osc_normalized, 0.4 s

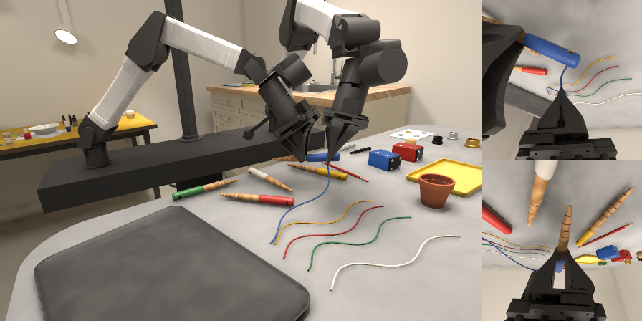R 372 170 74, 46 39 -80, -52 84 10, 15. L 477 165 102, 10 -40 -91, 64 73 -25, 0. Camera 899 -231 312, -86 38 -34, 43 90 -6

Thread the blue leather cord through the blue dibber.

[0.009, 0.011, 0.030, 0.009, -0.007, -0.004, 0.73, 0.000, -0.002, 0.003, 0.000, 0.000, 0.000, 1.00]
